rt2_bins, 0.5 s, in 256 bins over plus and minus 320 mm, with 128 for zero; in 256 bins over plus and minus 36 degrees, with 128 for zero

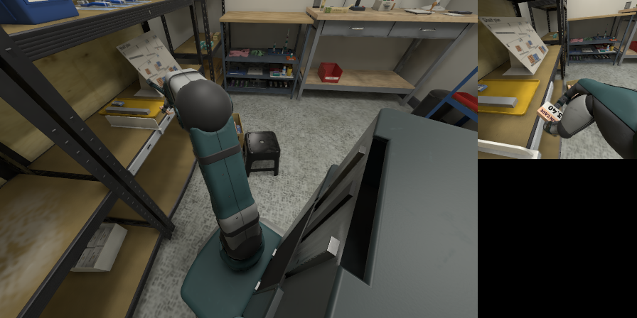R 668 -241 713, 61 31 -73, 32 -94 -13, 18, tips 16 23 124, 15 69 126, 6 45 63. Base. Head -54 49. Camera -14 110 1129, 39 -53 -75, -81 -59 0

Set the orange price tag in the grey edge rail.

0 108 145 133 180 104 84 247 128 128 128 128 128 128 128 128 128 128 128 128 128 128
